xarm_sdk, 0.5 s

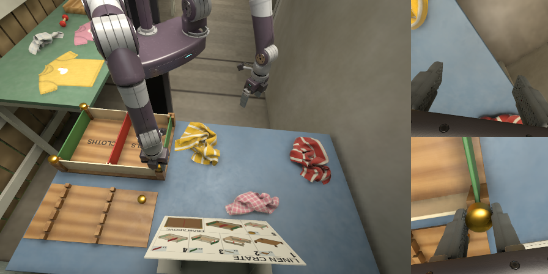R 422 -301 920, -1 0 -100, 70 71 -1, 33. L 454 196 1022, 0 0 -100, 0 100 0, 94. Base. Camera 767 -408 1644, -38 40 -83, 66 75 6
right.set_servo_cartesian([422.5, -301.4, 919.7, -179.4, -0.3, 135.4])
right.set_gripper_position(298)
left.set_servo_cartesian([453.9, 196.1, 1022.1, 179.9, -0.1, 180.0])
left.set_gripper_position(850)
base.move(0.0, 0.0, 0.0)

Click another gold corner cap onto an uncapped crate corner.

right.set_servo_cartesian([422.3, -301.5, 912.7, -179.4, -0.3, 135.4])
right.set_gripper_position(0)
left.set_servo_cartesian([453.8, 196.0, 1022.2, 179.9, -0.1, 180.0])
base.move(0.0, 0.3, 0.0)
